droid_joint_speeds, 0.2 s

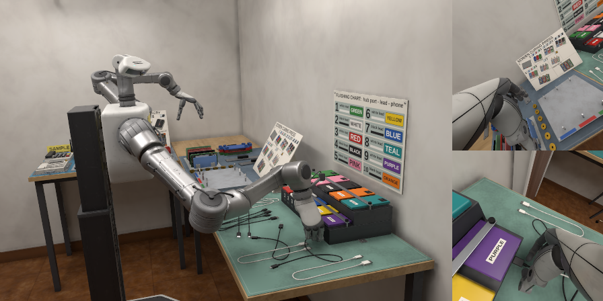R joints 29 57 -29 100 48 -97 129, 632 -450 24, 20 41 -89, -3 -91 -42, 7, tips 17 34 122, 18 67 124, 7 47 80, -11 43 71. L joints 77 139 -73 129 -70 52 -170, 356 448 333, 0 0 -100, -100 0 0, 104, tips 9 10 133, 25 -112 135, 6 -113 135, -11 -113 131. Torso joints 711. Base. Camera 86 -1536 633, 22 95 -24, 97 -24 -5

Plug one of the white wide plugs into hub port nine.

[0.00, 0.01, 0.01, 0.02, 0.01, -0.01, 0.01, 0.93, 0.000, 0.000, 0.000, 0.000, 0.000, 0.000, 0.000, 0.000, 0.000, 0.000, 0.000, 0.000, 0.00, 0.00, 0.00, 0.00, 0.00, 0.00, 0.00, 0.00, 0.000, 0.000, 0.000, 0.000, 0.000, 0.000, 0.000, 0.000, 0.000, 0.000, 0.000, 0.000, 0.000, 0.000, 0.000, 0.00]
